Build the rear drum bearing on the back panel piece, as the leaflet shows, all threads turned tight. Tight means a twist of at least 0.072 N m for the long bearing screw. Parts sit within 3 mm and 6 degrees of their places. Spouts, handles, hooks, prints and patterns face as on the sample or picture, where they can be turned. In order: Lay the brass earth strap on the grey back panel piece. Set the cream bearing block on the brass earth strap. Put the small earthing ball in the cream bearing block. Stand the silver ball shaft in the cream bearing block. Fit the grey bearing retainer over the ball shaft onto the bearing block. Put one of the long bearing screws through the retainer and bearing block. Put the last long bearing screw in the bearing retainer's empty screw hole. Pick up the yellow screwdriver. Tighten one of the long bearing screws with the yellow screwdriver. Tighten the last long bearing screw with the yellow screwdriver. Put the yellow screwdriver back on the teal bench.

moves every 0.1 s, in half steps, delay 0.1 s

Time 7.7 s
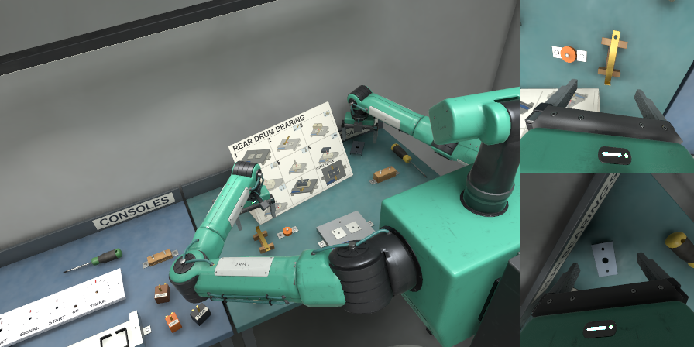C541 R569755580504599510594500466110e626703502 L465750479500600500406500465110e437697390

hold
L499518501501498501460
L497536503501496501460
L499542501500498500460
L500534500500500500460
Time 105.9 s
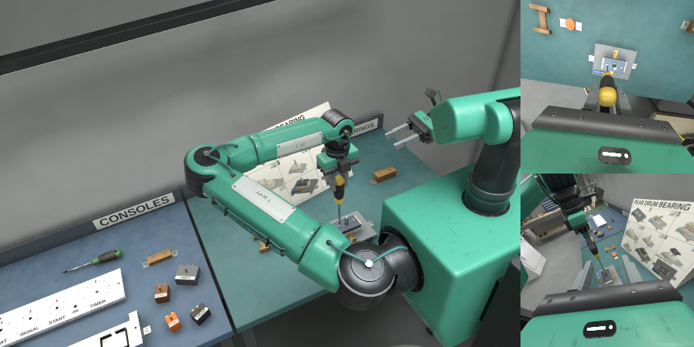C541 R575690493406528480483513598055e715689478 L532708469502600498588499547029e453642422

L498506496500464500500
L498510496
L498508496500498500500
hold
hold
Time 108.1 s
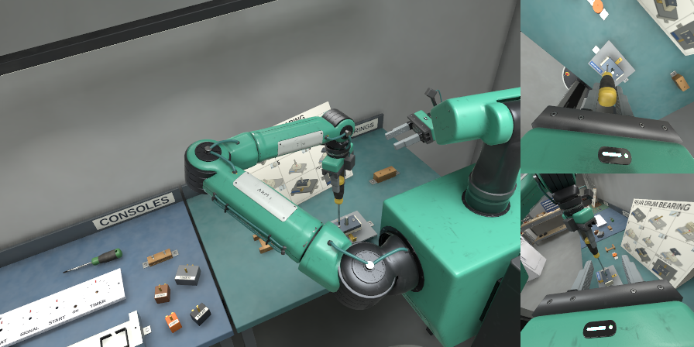C541 R575690493406528480483513598055e715689478 L533708469502600499553500585029e454639421

L498506496
L500506497
L500506497
L500506497
L500498497
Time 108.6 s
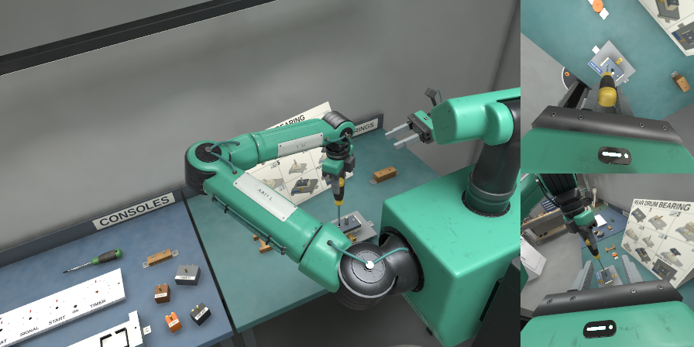C541 R575690492406528480483513598055e715689478 L533709469502600499553500585029e453640422

hold
hold
hold
hold
hold
L497500497500520500500
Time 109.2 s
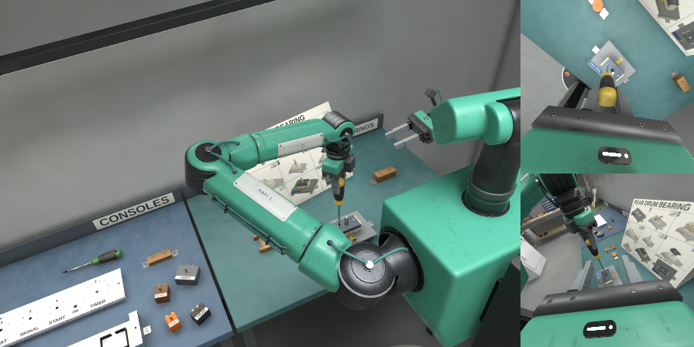C541 R575690493406528480483513598055e715689478 L533709469502600499553500585029e453640422

L497504497501546499500
L499504499501578499500
L499502499501602499500
L499502499501614499500e499520507
L500502497501616499500
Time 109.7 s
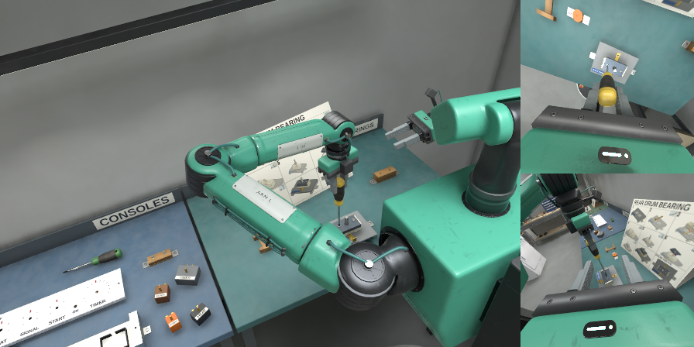C541 R575690493406528480483513598055e715689478 L533709469501600498587500548029e453643423

L500502497501616499500
L500502497501616499500e500516506
L500502497501616499500
L500502497501618499500
L500502497501618499500
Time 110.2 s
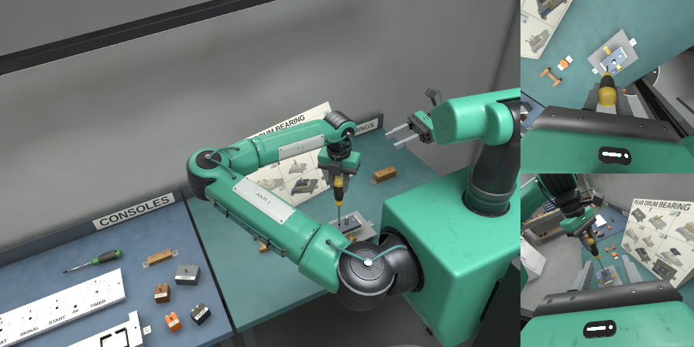C541 R575690493406528480483513598055e715689478 L533709469499600498586500450029e453647424

L498502496501616499500e496518502
L498502496501616499500
L498502496501616499500
L500502497501618499500e497514500
L497502497500618497500
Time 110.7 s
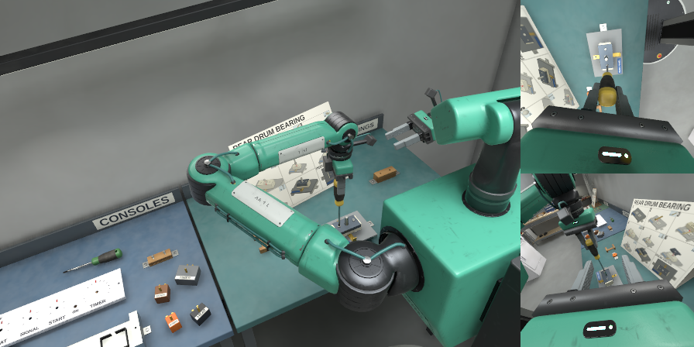C541 R575690493406528480483513598055e715689478 L533709468498600500500500400029e452652425

L497502497500616497500
L498502496501616499500
L498502496501616499500e496516499
L498502496501616499500
L499502499501616499500
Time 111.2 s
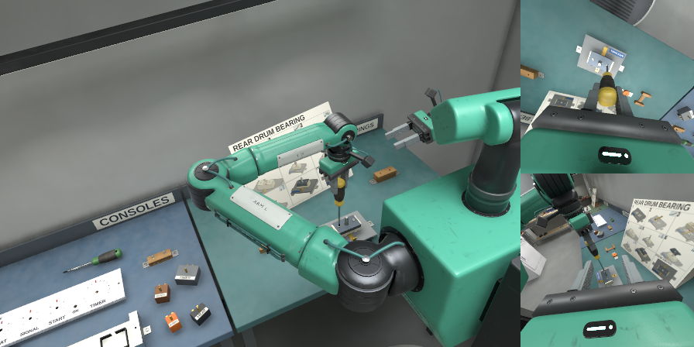C541 R575690493406528480483513598055e715689478 L533709468499600502414500449029e451655424

L500502497500616500500e497514500
L499502499500616500500
L497502497501612499500
L497502497501592499500e499510499
L498500496500566500500
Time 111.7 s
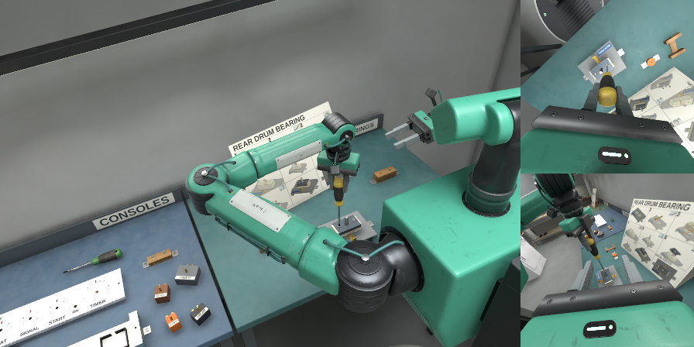C541 R575690493406528480483513598055e715689478 L533710468501600502412500548029e450659423

L500494497501532501500
L500488497500502500500
L499488499499468501500
L500492497499442501500
L500496497500414503500
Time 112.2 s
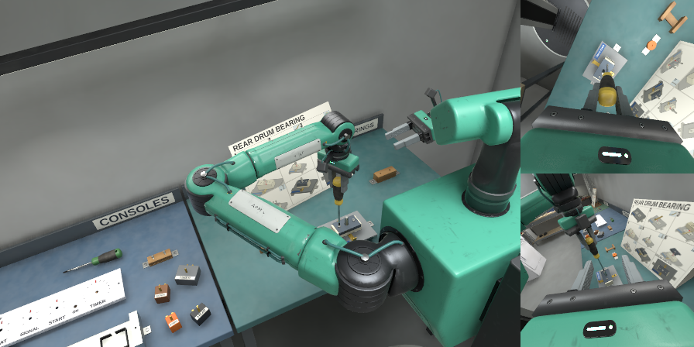C541 R575690493406528480483513598055e715689478 L532708468501600501424500564029e450658423

L500496497501394501500e503482500
L500498497500384500500
L500498497500384500500
L500498497499384501500
L500498497499382501500e507482504
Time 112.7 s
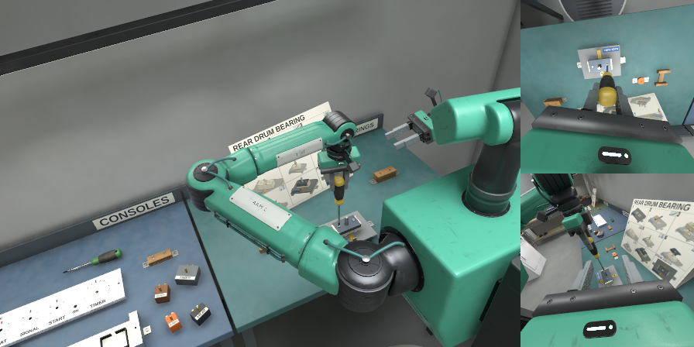C541 R575690493406528480483513598055e715689478 L533708468500600502402500479029e451655424

L500498497499382501500
L500498497500382500500
L500498497500384500500
L499498499499384501500e504484501
L499498499499382501500
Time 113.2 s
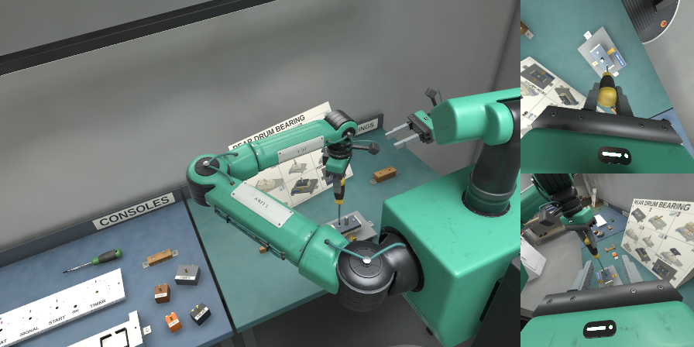C541 R575690493406528480483513598055e715689478 L533708468499600500470500405029e452651424

L500498497500382503500
L500498497500382503500
L500498497501384501500e503482497
L499498499500384500500
L497498497499382501500
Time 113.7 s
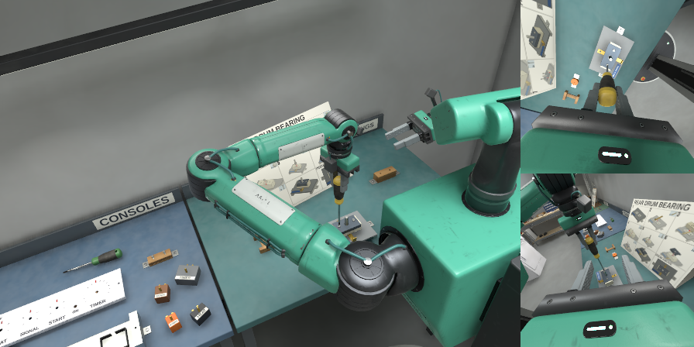C541 R575690493406528480483513598055e715689478 L533708469499600499568500426029e453647424

L498498496499382501500e501482496
L500498497499384501500
L499498499500384503500
L497500497499386501500e503480494
L498500496500406500500
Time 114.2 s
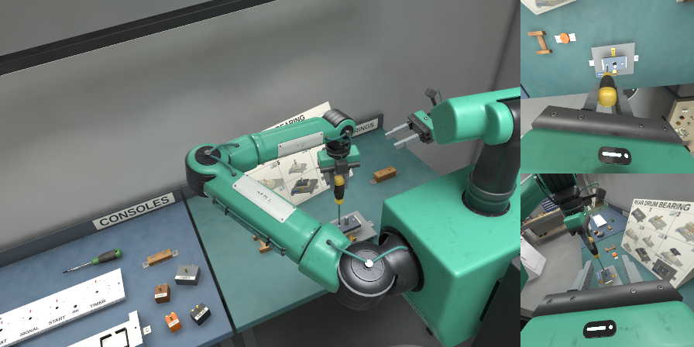C541 R575690493406528480483513598055e715689478 L533708469501600498598500522029e453642423

L498500496500434500500
L500506497500464500500
L500510497
L500508497
hold
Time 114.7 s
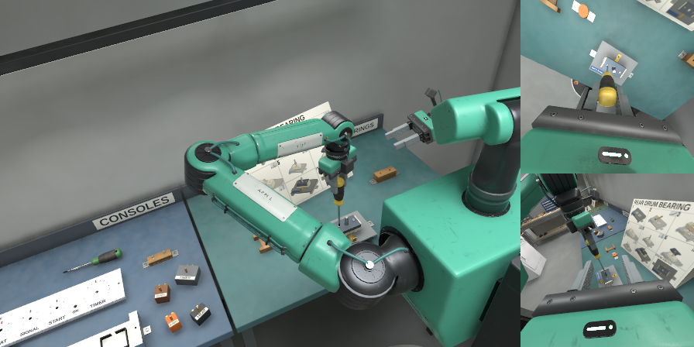C541 R575690493406528480483513598055e715689478 L532709469502600499574499567029e453640422

hold
L500502497500522500500
L499502499500550500500
L499502499501582499500
L500502497501606499500e497518506
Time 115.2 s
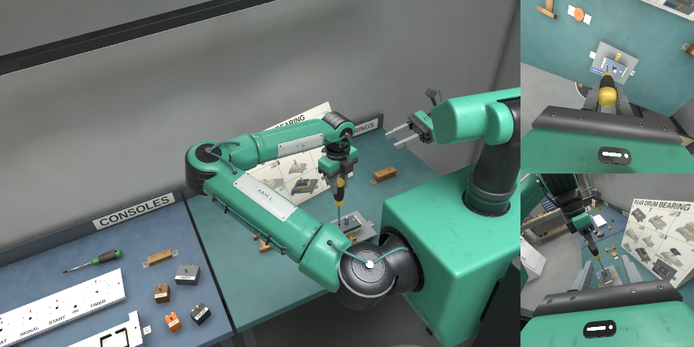C541 R575690493406528480483513598055e715689478 L533709469501600498584500555029e453641422

L500502497501618499500
L500502497501622499500
L500502497501622499500e497520506
L498502496503622497500
L498502496503622497500
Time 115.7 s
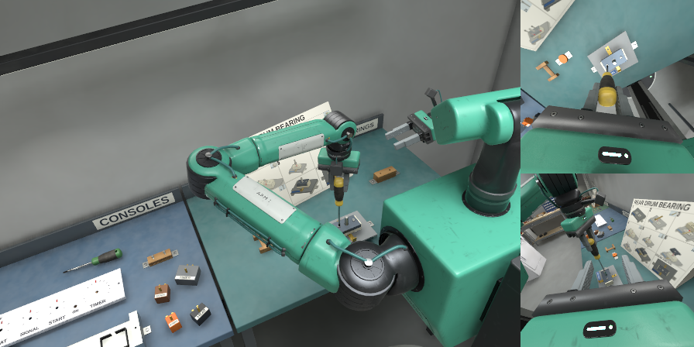C541 R575690493406528480483513598055e715689478 L533710469499600498591500459029e453645424

L500502497501622499500e499518504
L500502497501622499500
L500502497501622499500
L498502496501622499500e494522500
L498502496501622499500
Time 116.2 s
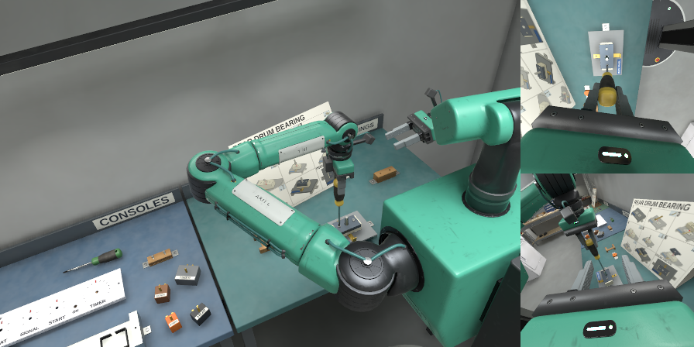C541 R575690493406528480483513598055e715689478 L533710469498600500508500400029e452650424

L498502496501622499500e496516499
L498502496501622499500
L497502497500622497500
L497502497500622497500e497514497
L497502497501622499500
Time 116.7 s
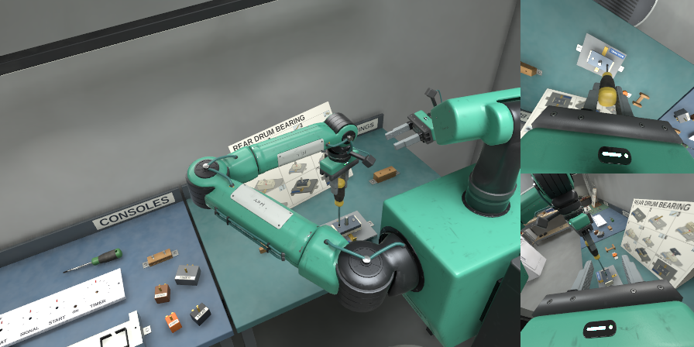C541 R575690493406528480483513598055e715689478 L533710468499600502416500446029e451654424

L498502496501622499500
L500502497500622500500
L499502499500618500500e500512503
L497502497500596500500
L498500496501568499500
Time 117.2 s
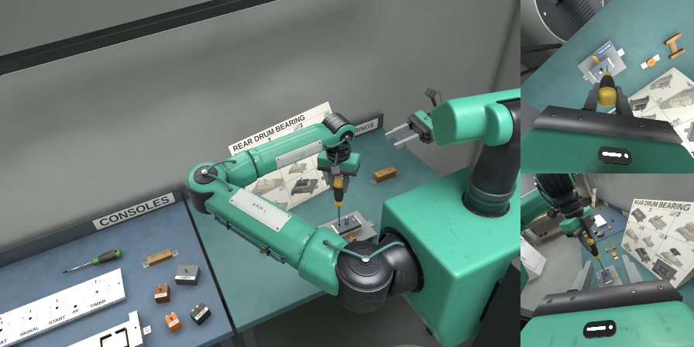C541 R575690493406528480483513598055e715689478 L533710468501600502412500547029e450657424

L498494496501534501500
L498488496500504500500
L499488499499470501500
L500492497500442500500
L500496497500414500500
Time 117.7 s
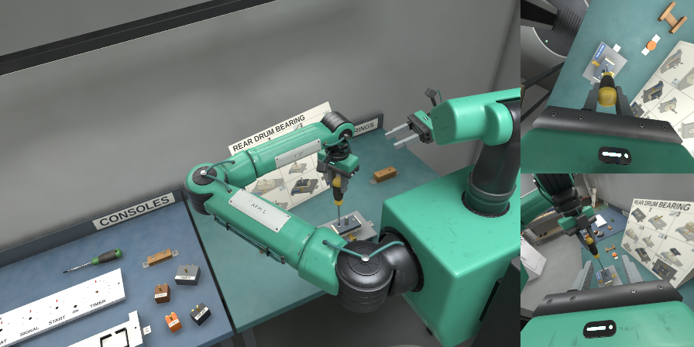C541 R575690493406528480483513598055e715689478 L532708468501600501424500565029e450657423

L500498497499394501500e506482503
L500498497499386501500
L501498499500384503500
L500498497499382501500
L500498497500382500500e504484501
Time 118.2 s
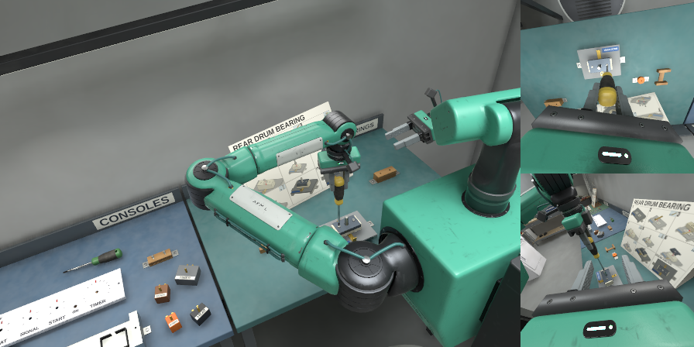C541 R575690493406528480483513598055e715689478 L533708468499600502402500480029e451653424

L500498497500382500500
L500498497499384501500
L500498497499384501500
L499498499500382503500e504482501
L499498499500382503500
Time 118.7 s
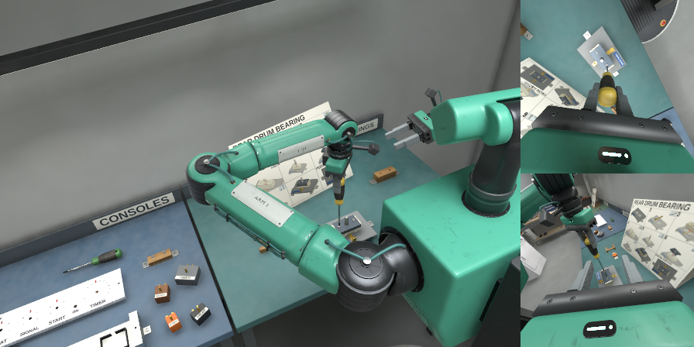C541 R575690493406528480483513598055e715689478 L533708468499600500469500405029e452650424

L500498497500384500500
L500498497500384500500e503484497
L499498499499382501500
L499496499499382501500
L500498497499382501500e503484497
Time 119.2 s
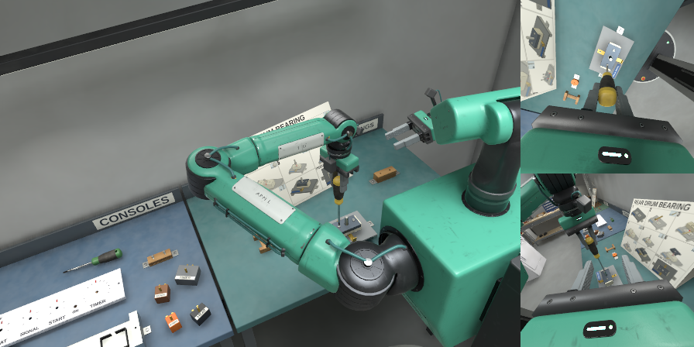C541 R575690493406528480483513598055e715689478 L533708469499600499567499426029e453645424

L497498497500384503500
L498498496500384503500
L498498496499382501500e505476494
L500498497499386501500
L500500497500408503500
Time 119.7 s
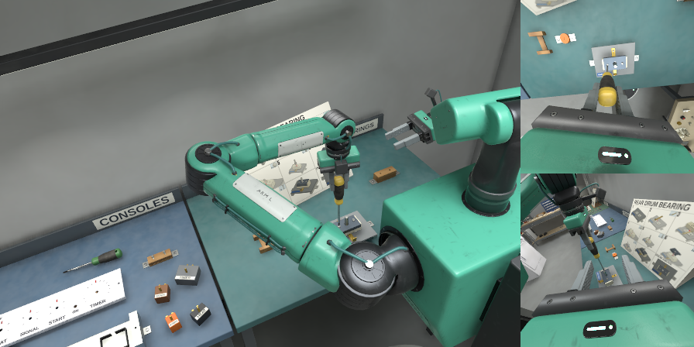C541 R575690493406528480483513598055e715689478 L532708469501600498598499521029e454640422

L500502497501434501500
L498506496500464500500
L498510496
L500508497500498500500
hold
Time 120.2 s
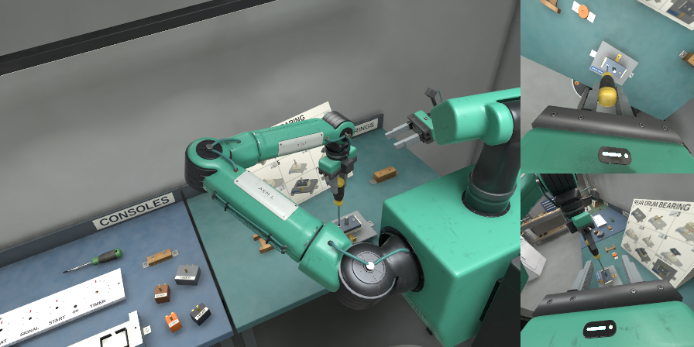C541 R575690493406528480483513598055e715689478 L532709469502600499574500567029e454638421

hold
hold
L497502497501522499500
L499502499501550499500
L499502499501582499500
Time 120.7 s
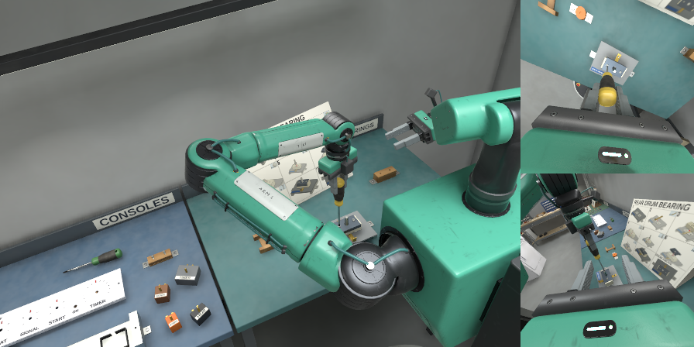C541 R575690493406528480483513598055e715689478 L532710469502600499581499559029e454638422

L500502497501606499500e499518507
L500502497501618499500
L500502497501622499500
L500502497501622499500e496526507
L500502497501622499500
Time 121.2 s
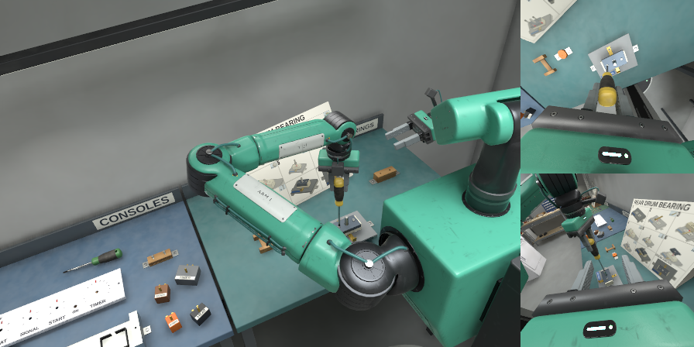C541 R575690493406528480483513598055e715689478 L533710469500600498595500468029e454643423

L500502497501622499500e499516504
L500502497501622499500
L498502496501622499500
L498502496500622497500
L497502497500622497500e494518500
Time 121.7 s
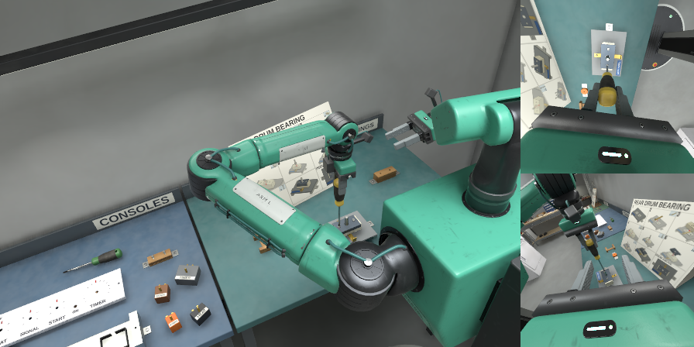C541 R575690493406528480483513598055e715689478 L533710469498600500517500402029e453647424

L498502496500622497500
L498502496501620499500
L498502496501620499500e496518499
L497502497500622497500
L497502497501622499500
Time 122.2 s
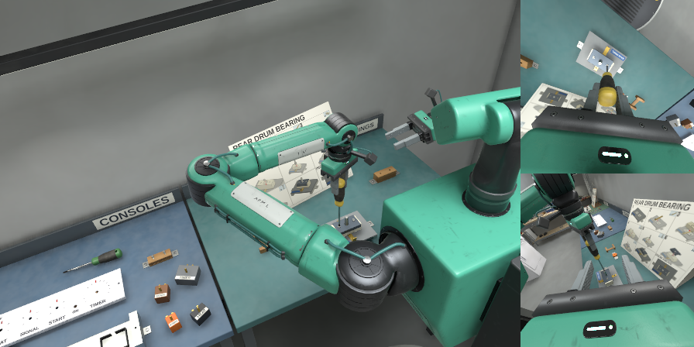C541 R575690493406528480483513598055e715689478 L533710468499600501422500438029e452651424

L498502496501620499500e496518499
L497502497501620499500
L497502497501622499500
L497502497500618500500e496514499
L499502499500596500500
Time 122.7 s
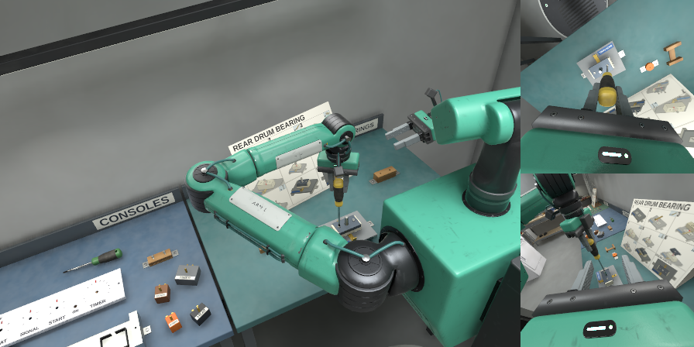C541 R575690493406528480483513598055e715689478 L532710468501600502408500539029e450656423

L499500499500568500500
L498494496
L498488496501502501500
L498488496501470501500
L500492497500442500500
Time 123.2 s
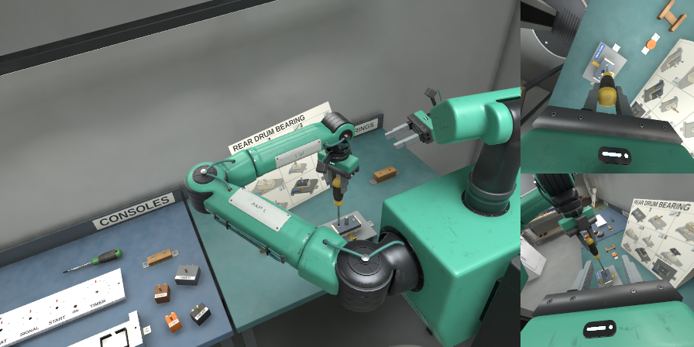C541 R575690493406528480483513598055e715689478 L532709468501600502427499568029e450657423

L500496497499412501500e501488501
L500496497499390501500
L501498499499380501500e506478503
L500498497500378500500
L500498497500378500500
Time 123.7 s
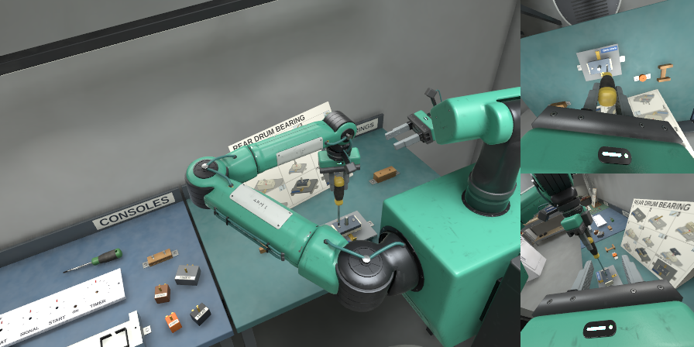C541 R575690493406528480483513598055e715689478 L533708468499600501401500487029e451653424

L500498497499378501500
L500498497499378501500e507484504
L501498499499378501500
L500498497501378501500
L500498497501378501500e504480498
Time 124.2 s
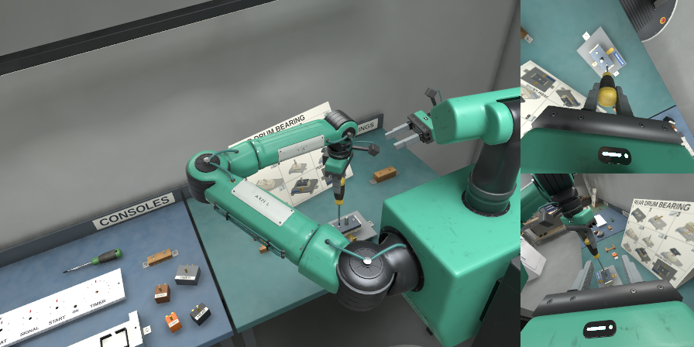C541 R575690493406528480483513598055e715689478 L533708469499600500466499406029e452649424

L499498499499378501500
L499498499499382501500
L500500497500404500500
L500502497500432500500e500490497
L498506496500462500500
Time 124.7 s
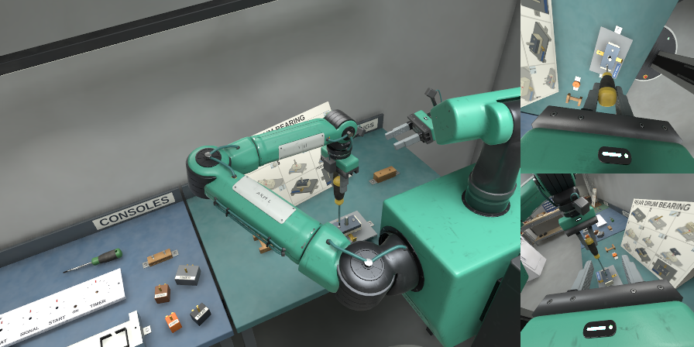C541 R575690493406528480483513598055e715689478 L533708469499600499558500419029e453645423

L500510497
hold
hold
hold
L499502499500524500500
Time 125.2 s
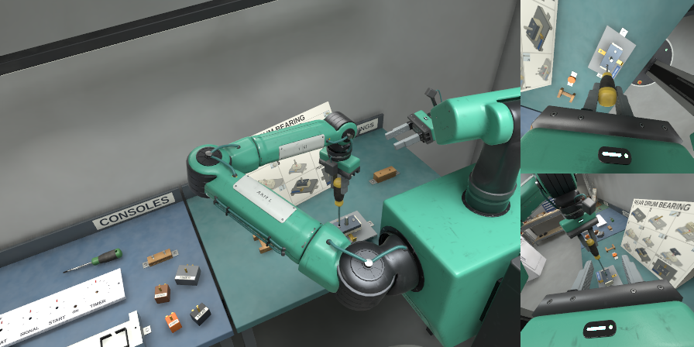C541 R575690493406528480483513598055e715689478 L533710469499600499567500426029e453644424

L499502499501548499500
L500502497501566499500
L498502496501578499500
L500502497501584499500e499510501
L500502497500586497500
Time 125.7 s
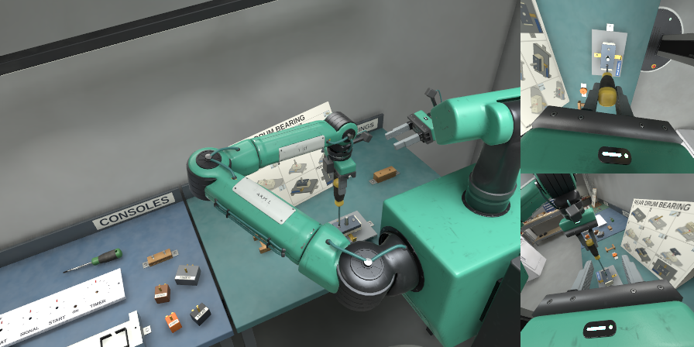C541 R575690493406528480483513598055e715689478 L533710469499600499523500403029e453647424

L500502497501586499500
L498502496501586499500
L498502496501586499500
L498502496500588497500e497514500
L497502497500588497500
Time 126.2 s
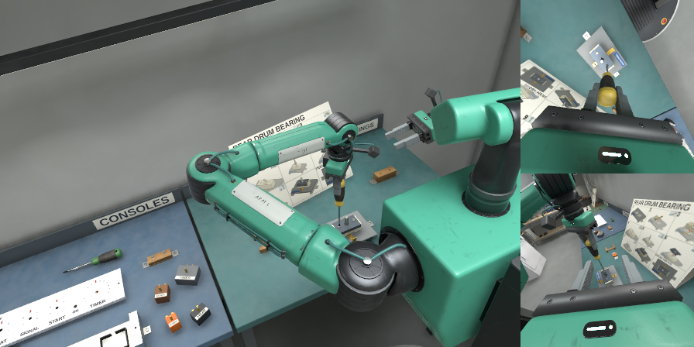C541 R575690493406528480483513598055e715689478 L533710468499600501450500413029e452650424

L498502496501588499500
L498502496500588500500
L500502497500584500500e499510501
L499502499500556500500
hold
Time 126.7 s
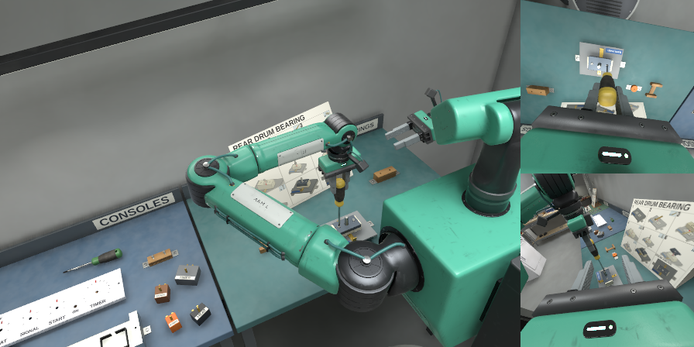C541 R575690493406528480483513598055e715689478 L533710468499600501405500469029e452652424

hold
hold
L497492497
L498484496500498500500
L500482494500482500500
L504484490500458500500
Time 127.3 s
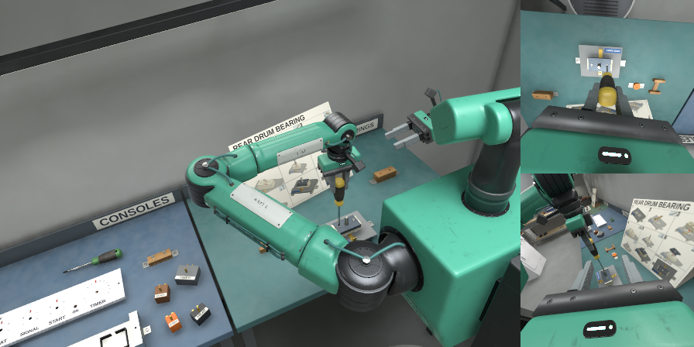C541 R575691493406528480483514598055e715689478 L533709468499600501404500471029e451652424

L509492487499424501500
L512492487499398501500e509476505
L515490489499386501500e515470508
L517490491500384500500e513474506
L518492495500382500500e518478510
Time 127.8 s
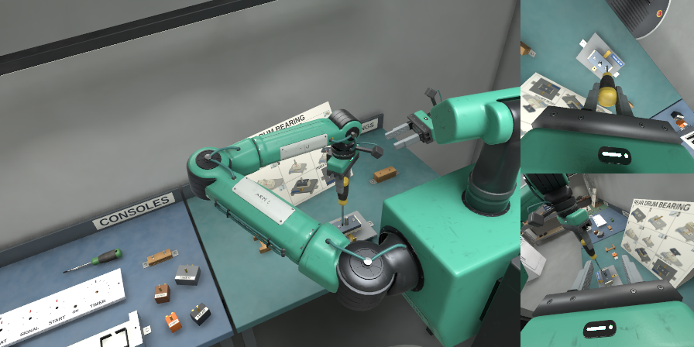C541 R575690493406528480483513598055e715689478 L536706466499600500453499412029e453647424

L518492498499382501500e519474512
L518492500499382501500
L520494502500382503500
L517494505500382503500
L517496508500384500500e517474508
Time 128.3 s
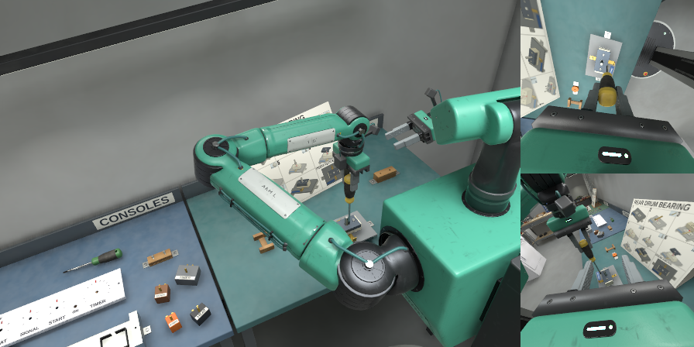C541 R575690493406528480483513598055e715689478 L541705467499600499554499416029e458640427

L516496509500384500500e519470506
L513496509499382501500e519472506
L511498512500382503500e520474507
L508500512500382503500e519472503
L504500514499384501500e517472502
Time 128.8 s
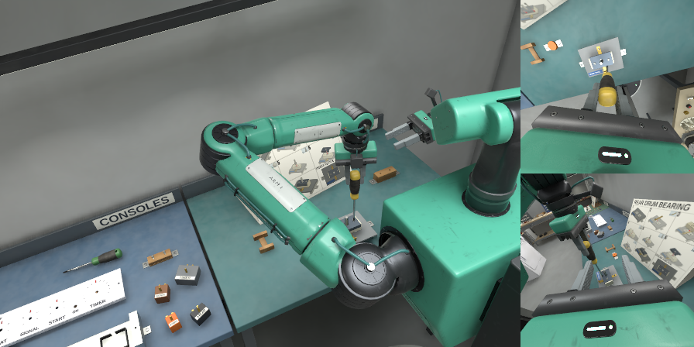C541 R575690493406528480483513598055e715689478 L545705470501600499600499505029e463633429

L501500514500386500500
L499502513501404501500
L498502509500426503500
L497500503499454501500
L499498501500474500500
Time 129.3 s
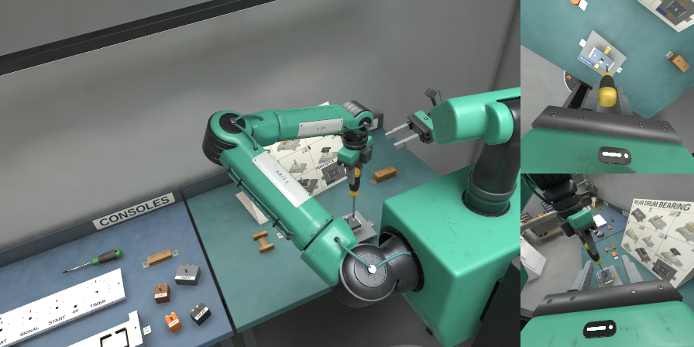C541 R575690493406528480483513598055e715689478 L545705474501600500563500578029e467626429

hold
hold
L498498496
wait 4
L497498497
hold
hold
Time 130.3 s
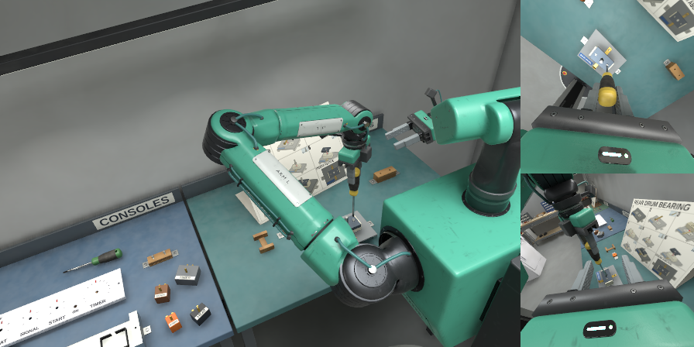C541 R575690493406528480483513598055e715689478 L544705474501600500557499582029e467626429

hold
L500502494500484500500
L501508496500470500500
L501510496500466500500
L501510496500472500500
L498510496500484500500
